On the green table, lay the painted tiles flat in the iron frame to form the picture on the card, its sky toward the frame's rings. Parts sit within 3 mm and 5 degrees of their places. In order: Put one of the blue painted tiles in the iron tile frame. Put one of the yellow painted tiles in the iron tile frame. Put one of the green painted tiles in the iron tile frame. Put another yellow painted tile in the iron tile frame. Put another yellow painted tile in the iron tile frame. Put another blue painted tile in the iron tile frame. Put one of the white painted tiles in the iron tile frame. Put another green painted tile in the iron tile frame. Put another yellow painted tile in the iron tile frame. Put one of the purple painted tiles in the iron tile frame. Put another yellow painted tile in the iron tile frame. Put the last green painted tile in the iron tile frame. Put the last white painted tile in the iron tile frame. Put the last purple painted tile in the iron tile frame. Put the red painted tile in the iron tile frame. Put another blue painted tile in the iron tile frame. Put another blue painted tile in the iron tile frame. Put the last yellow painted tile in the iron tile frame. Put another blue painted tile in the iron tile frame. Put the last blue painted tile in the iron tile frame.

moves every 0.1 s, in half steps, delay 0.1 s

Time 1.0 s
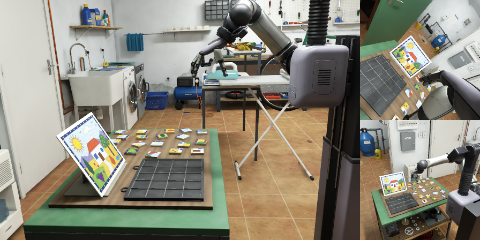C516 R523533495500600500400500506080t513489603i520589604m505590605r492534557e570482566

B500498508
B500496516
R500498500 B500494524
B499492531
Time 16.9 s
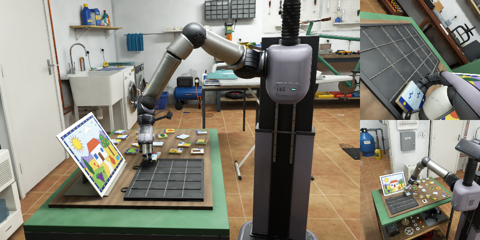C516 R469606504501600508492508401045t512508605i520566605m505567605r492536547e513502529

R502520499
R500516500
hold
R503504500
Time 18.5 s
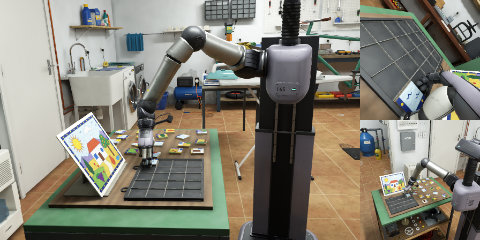C516 R469610504501599511490511401062t513501605i520576606m505576605r492535549e513505528

Rr500499505
hold
hold
R503490500r500500501
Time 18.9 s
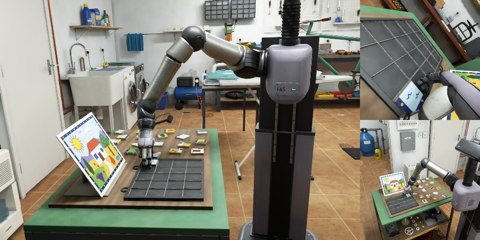C516 R469610504501599511490511401063t513501605i520577605m505577605r492534554e513505528

R503476500
R501462510
R495454528498502501500
R489458557
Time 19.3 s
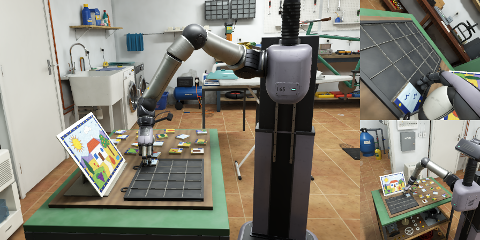C516 R469607504501599510490510401063t513501605i520577605m505577605r492534555e514503528

R483470584497502500500
R480484608497502500500e476490561
R476494624494502500500
R475498636494502500500
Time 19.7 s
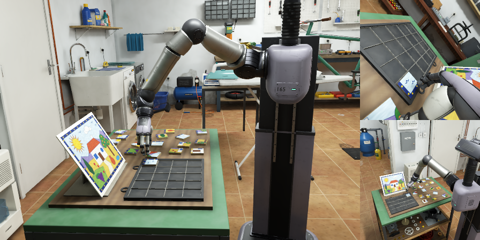C516 R466601517500600509489509401063t513501605i520577605m505577605r492534555e513499534

R471498641494502500500
R473500643496502501500
R473500643496502501500
R473500643496502501500e469536577
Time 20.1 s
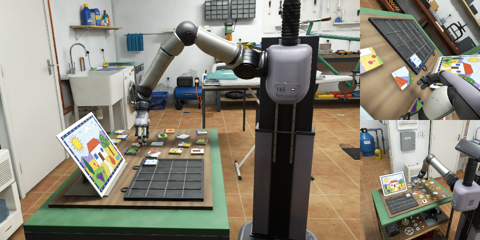C516 R461601540501600505488505401063t513501605i520577605m505577605r492534555e507501546

R471502641494502500500
R473508637494502500500
R476518624496502501500
R481524604
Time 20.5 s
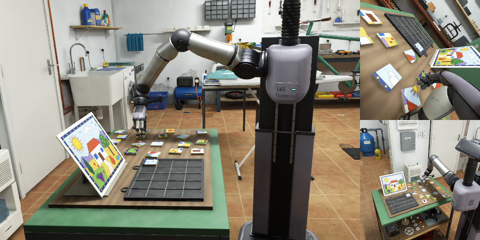C516 R456602564501600502487502401063t513501605i520577605m505577605r492534555e502508559

R486526578498502501500
R492522552498500501500
R497512527
hold
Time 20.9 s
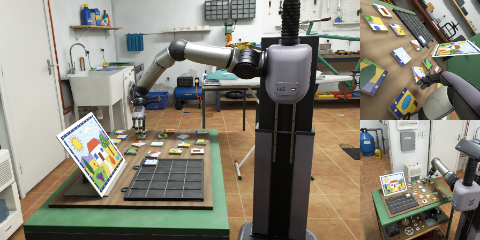C516 R453606579500600500486500401063t513501605i520577605m505577605r492534555e500517568

R501500502
hold
hold
hold
hold
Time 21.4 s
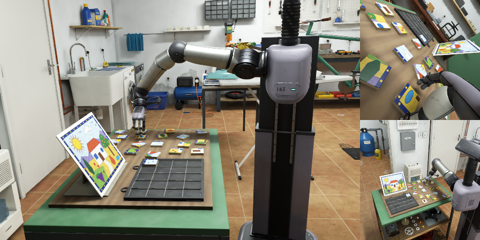C516 R452607581500600500486500401063t513501605i520577605m505577605r492534555e500518570

R502498496
hold
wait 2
R500512497
R500524497
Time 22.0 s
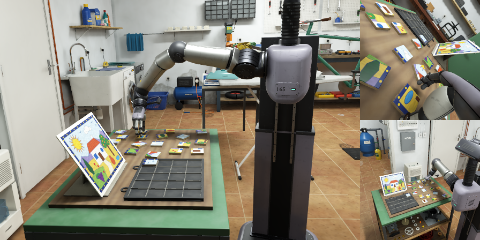C516 R452607581500600500486500401063t513501605i520577605m505577605r492534555e500518569

R500528497
R500520497
R502512499
hold
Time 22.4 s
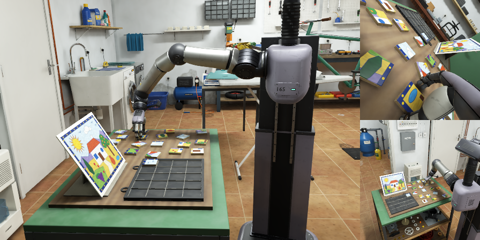C516 R452611580500600500486500401063t513501605i520577605m505577605r492534555e499521571

hold
hold
Rt500503500i500496500m500496500
Rt500511500i500489500m500488500
Rm500489500
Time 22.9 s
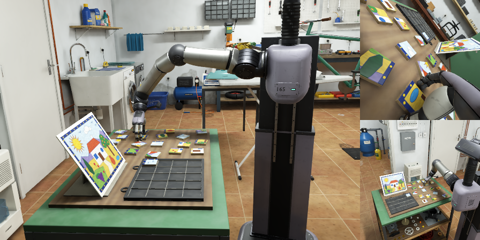C516 R452612580500600500486500401063t513501605i520577605m505577605r492534555e499521571

Rt500509500i500496500m500495500
Rt500499500
Rt500503500i499498500m500498499
Rt500507500i499495500m500495499r500500498
Rt500510499i499494500m500494499
Rr500500497
Rt501511499i500494499m500494499
R502496499t501512499m500493499r500500498
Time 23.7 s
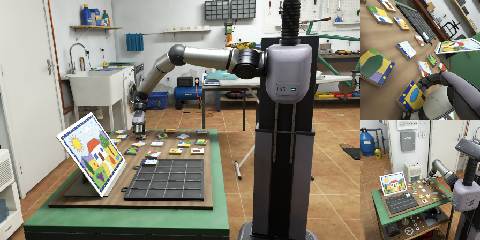C516 R452612580500600500486500401046t513509605i520568606m505568605r492534553e499521571

R502486499r500500498
R505474496t500512499r500500498
R516462481e506462479
R528456462r500500498
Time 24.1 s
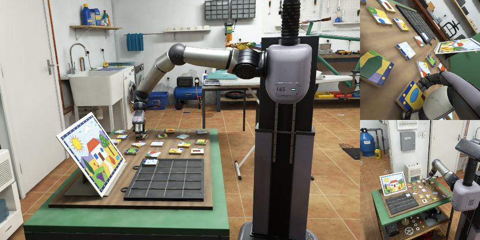C516 R452610580500600500486500401045t513509605i520567605m506567605r492534551e499520570

R546458437503500500500
R561462415504498499500
R577472393r500501498
R585482381504498499500e536424429
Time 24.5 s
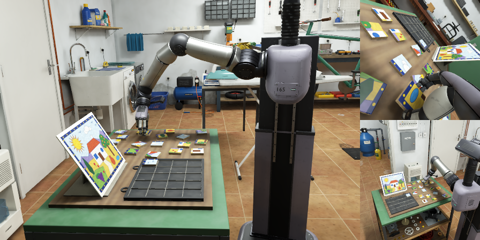C516 R459604571500600501486501401045t513509605i520567605m506567605r492534549e502509562

R591490373504498499500e542430435
R593494372504496499500e544438441
R594496373503496497500t501512499r500501500e545446445
R594496373503496497500e545454448
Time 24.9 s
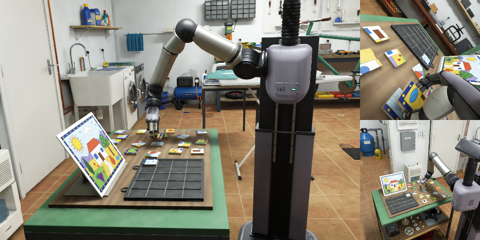C516 R473601551500600503487503401045t513509605i520567605m506567605r492535547e509496550

R594498373504496499500e546458452
R593498372504496499500e544464454
R593498372504498499500e543470455
R593498375504498499500e542478453
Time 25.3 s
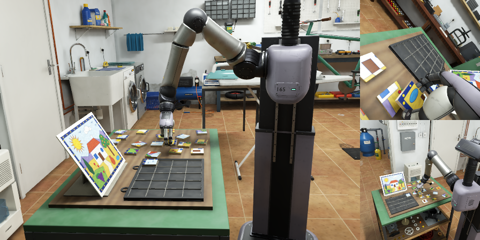C516 R488601529500600506490506401045t513509605i520567605m506567605r492536547e517489541

R588506384504498499500
R578514398
R562520419502498499500
R547522441502498499500
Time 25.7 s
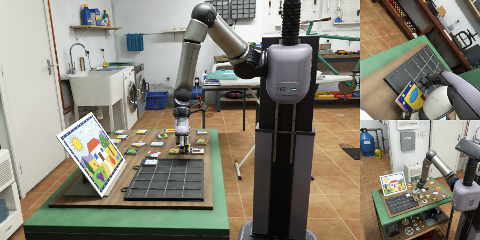C516 R503602509501600509491509401045t513509605i520567605m506567605r492536547e523486533

R528516465
R514508483
hold
hold
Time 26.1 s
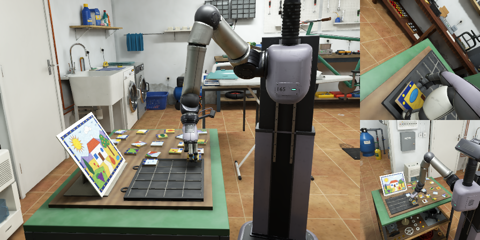C516 R509606501501600510491510401045t513509605i520567605m506567605r492536547e525488527

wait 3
R501498502
hold
hold
R501510502501498502500
R503522503
R503524500
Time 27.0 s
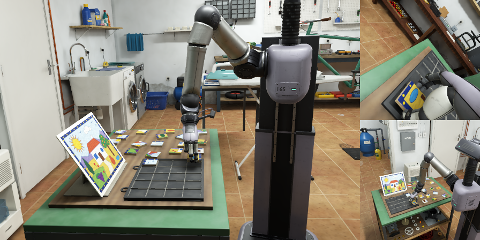C516 R509606501501600509492510401045t513509605i520567605m506567605r492536547e525489527

R503518500
R502510499
hold
hold
